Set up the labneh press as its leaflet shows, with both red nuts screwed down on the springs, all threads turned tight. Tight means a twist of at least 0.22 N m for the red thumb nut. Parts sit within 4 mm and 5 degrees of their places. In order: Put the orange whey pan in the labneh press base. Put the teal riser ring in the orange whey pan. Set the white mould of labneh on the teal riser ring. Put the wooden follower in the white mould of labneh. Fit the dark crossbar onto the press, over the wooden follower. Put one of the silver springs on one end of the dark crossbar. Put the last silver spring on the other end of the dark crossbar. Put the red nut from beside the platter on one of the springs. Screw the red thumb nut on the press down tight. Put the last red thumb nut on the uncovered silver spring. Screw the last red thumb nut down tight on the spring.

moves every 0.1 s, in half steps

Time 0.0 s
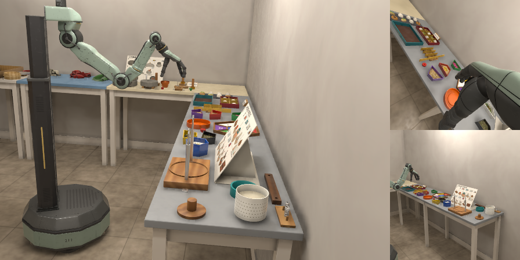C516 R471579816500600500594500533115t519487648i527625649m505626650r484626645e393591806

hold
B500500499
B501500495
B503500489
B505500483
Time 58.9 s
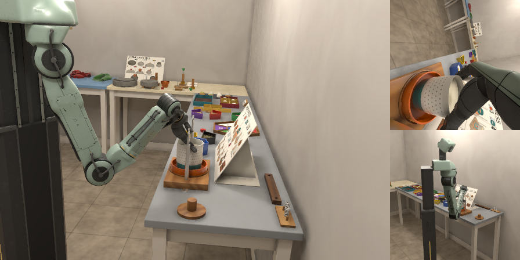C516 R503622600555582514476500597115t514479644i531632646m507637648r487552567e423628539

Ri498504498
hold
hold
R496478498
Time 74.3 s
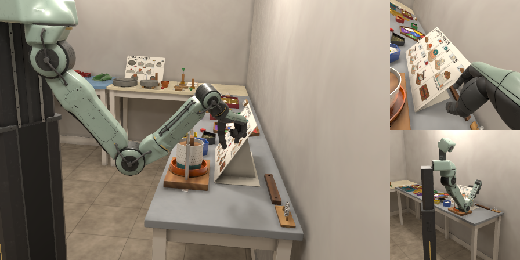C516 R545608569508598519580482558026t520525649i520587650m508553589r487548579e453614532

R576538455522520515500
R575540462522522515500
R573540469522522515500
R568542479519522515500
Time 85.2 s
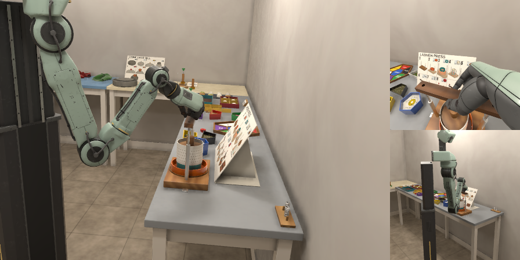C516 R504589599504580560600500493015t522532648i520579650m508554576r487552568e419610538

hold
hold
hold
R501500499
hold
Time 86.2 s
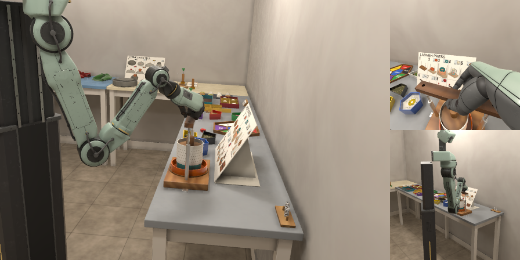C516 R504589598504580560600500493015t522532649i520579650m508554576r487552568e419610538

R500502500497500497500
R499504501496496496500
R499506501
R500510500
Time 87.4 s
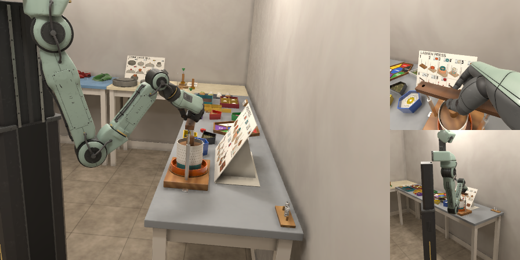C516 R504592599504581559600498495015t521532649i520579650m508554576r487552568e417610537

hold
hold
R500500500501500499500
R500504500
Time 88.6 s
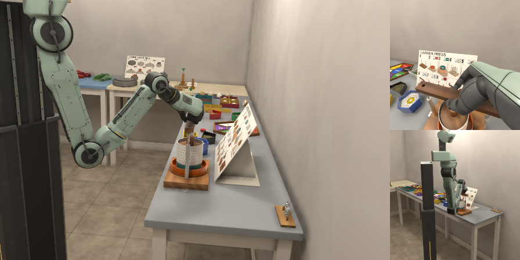C516 R504594599505580560600498495015t521532649i520579650m508554576r487552568e414611536

R500520500
R501522499
R500518500
R500510500
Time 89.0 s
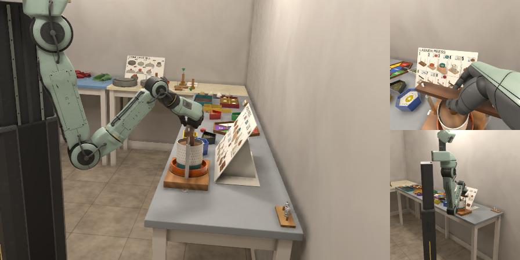C516 R504599599505580560600498495015t522532649i520579650m508554576r487552568e412611535

R500502500
hold
hold
R499510499
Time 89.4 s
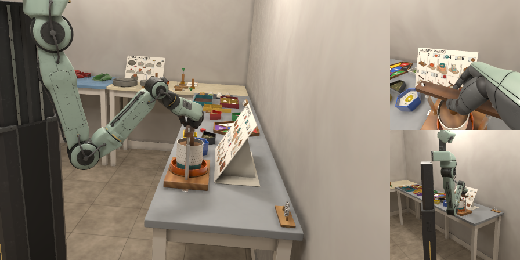C516 R504599599505580560600498495015t522532649i520579650m508554576r487552568e411612535

R500524500
R500532500
R500532500
R500528500
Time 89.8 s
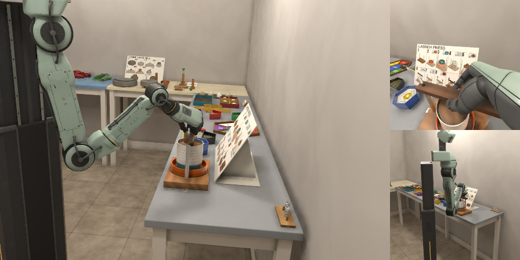C516 R504606599505580560600498495015t522532649i520579650m508554576r487552568e407612533

R500524500
R500512500
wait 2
Rt500513497i502487497
Rt500499500i500499500
R500498500501500499500i500501500
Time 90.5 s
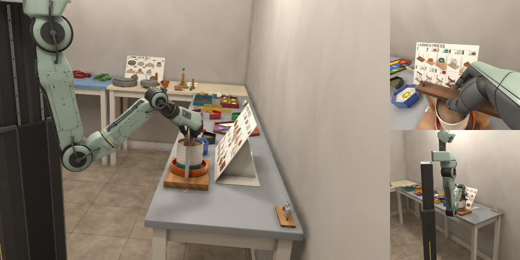C516 R504608599505580560600498495017t522531649i520580650m508554576r487552568e406613532

hold
Rt500500499i500501500
Rt500499500
Rt500495500i499504500m500500501r500500501
Rt499494500i499506499m500499506r500498505
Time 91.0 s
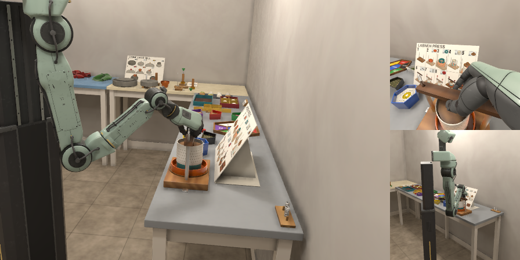C516 R504608599505580560600497495021t521528649i520582650m508554576r487552568e405613532

Rt499496500i500505500m500498509r500497508
Rt499499500i500502500m500498509r500497508
R500498500t499503500i500499500m499500508r500499507
R499484499t499506500i500495500
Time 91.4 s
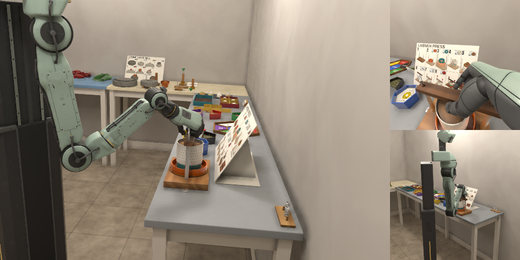C516 R504608599505580560600497495025t520525649i520587650m508552587r487548577e405613532

R500468494499500501500t499503500i500498500
R512462480493500501500t500510498i501490498m500500499r500500499
R526466467489498500500t500502500i500498500m500500501r500500501
R544478456482496498500t500504499i500495499m501500500r500499500
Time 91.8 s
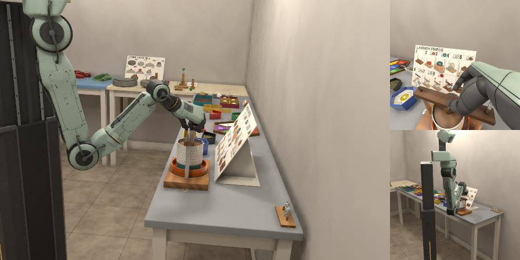C516 R507601594505582557600497495014t520533648i520580649m508552588r487549579e412611534

R556490452475496497500t501510498i502489498m500500497r500500497
R564500451470496495500t500499500i500499500m500500501r500500501
R568506447469496496500t499495501i499505501r500500501
R571512444468496495500
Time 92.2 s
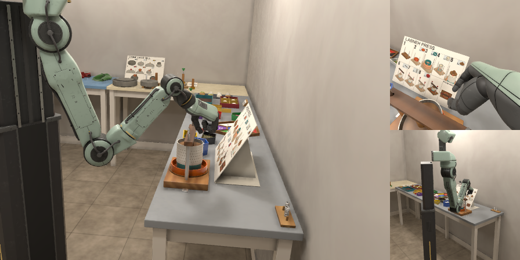C516 R521601582505592538600494500012t520534648i521578649m508552589r487548579e426608537

R575516443466494493500
R575522440465494495500
R574524441465496495500
R572528442465496492500
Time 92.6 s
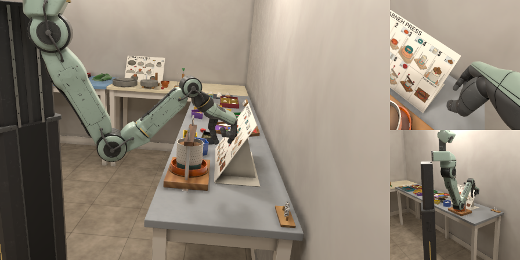C516 R538606568507599514599492506018t519530648i520582650m508552590r487548579e437603537

R572530442465496492500
R572532442466496493500
R574534444466496493500
R574536444466496493500
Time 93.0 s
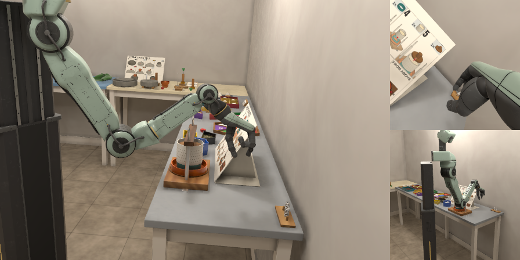C516 R554613554511599488599490512018t519530648i520582650m508552590r487548579e444599537

R574536444465496492500
R572536445465496492500
R571538447466496491500
R571540447466496491500
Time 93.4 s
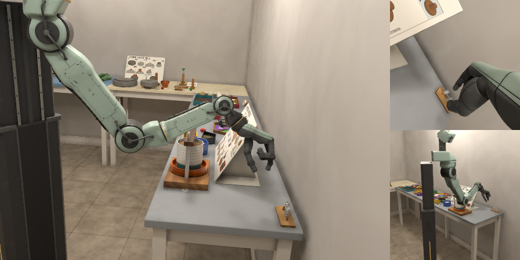C516 R571621540516592463598490518018t519530648i520582650m508552590r487548579e452594537

R572542448466496493500
R565546452469496494500
R555550456475496494500
R541552464480498494500
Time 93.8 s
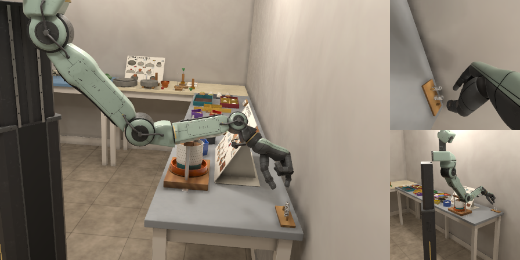C516 R586630528519580443597492522018t519530648i520582650m508552590r487548579e461587537

R528552474489498494500
R516540485496498496500
R506522494
R503508500
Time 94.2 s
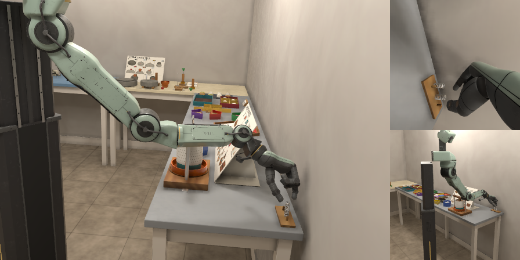C516 R590638523521576439597492523018t519530648i520582650m508552590r487548579e464584536

hold
hold
hold
R499520493
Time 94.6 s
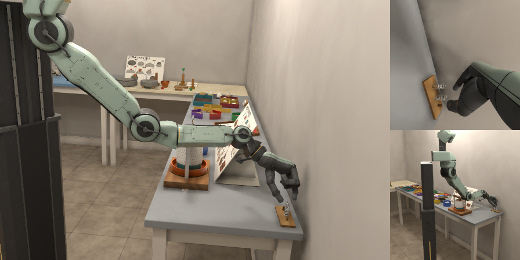C516 R590639523522576439597491523018t519530648i520582650m508552590r487548579e464584536

R499540487497500500500
R499542487
R502534490
R500520494
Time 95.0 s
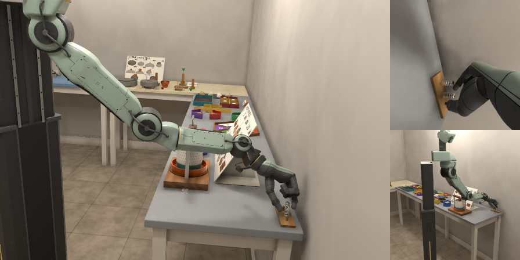C516 R590647521522576438597492523018t519530648i520582650m508552590r487548579e466582535

hold
hold
Rt500502500i500499500
Rt500505500i500496500
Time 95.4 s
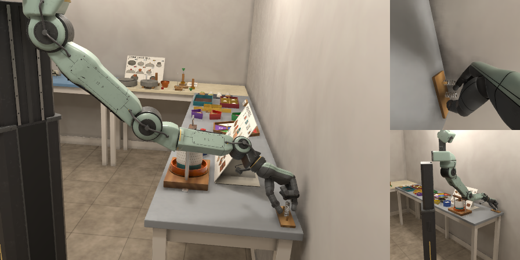C516 R590648521522576438597491524018t519530648i520582650m508552590r487548579e466582535

hold
Rt500504500i500496500
Rt500504500i500496500
Ri500496500
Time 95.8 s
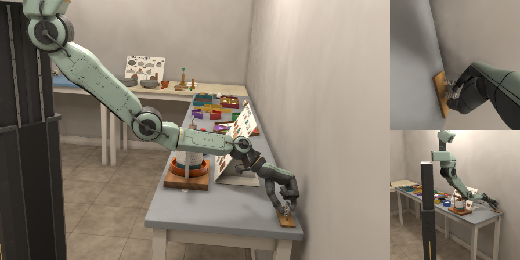C516 R590648521522576438597491524010t519536648i521577650m508552590r487548579e466582535

Rt500503500i500496500
Rt500504500i500496500
Ri500496500
Rt500501500i500498500
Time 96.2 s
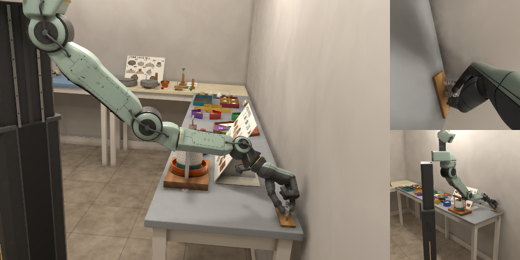C516 R590648521522576438597491524005t519539649i521573650m508552590r487548579e466582535

Rt501503499i501496499m500500499
Rt501507498i501493498m500500497r500501497
Rt501510497i502490497m500499496r500500496
Rm500500496
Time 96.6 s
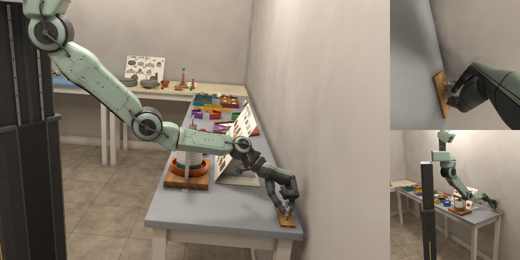C516 R590648521522576438597491524003t520540648i521572650m508552587r487549577e466582535

Rt501510497i502490497m500500496r500500497
Rm500500496r500500497
Rm500500496r500500497
R500496500m500500496r500501497
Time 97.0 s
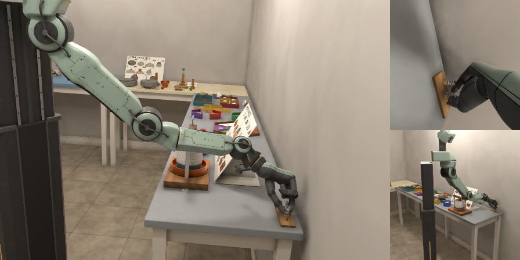C516 R590648521522576438597491524002t520541648i522572650m508552582r487549573e466582535

R494476500500498500500m500500496r500501497
R487456498500496500500
R472454496500494500500m500501497r500501497
R462458495500490500500
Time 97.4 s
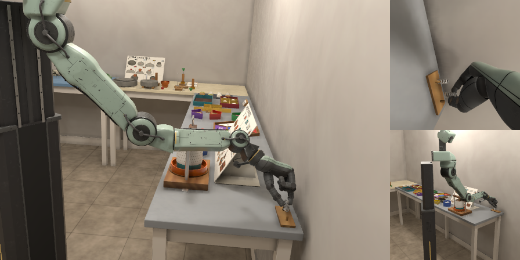C516 R587640520524576439596491526002t520541648i522572650m508552578r487550570e460588534

R459464495500488500500
R453464497500488500500m500501498r500502499
R443462504499488501500
R438460510499488501500
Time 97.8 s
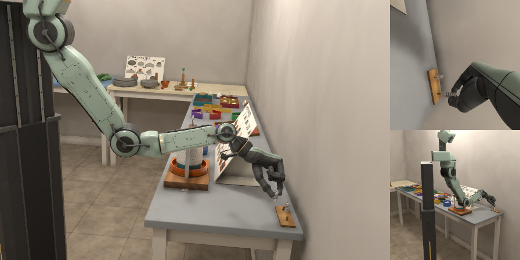C516 R577631521530576442593491536003t520541648i522572650m508554576r487552568e447598532

R430452519500488500500
R424444531500490500500
R427440539500492503500
R430440545500494503500
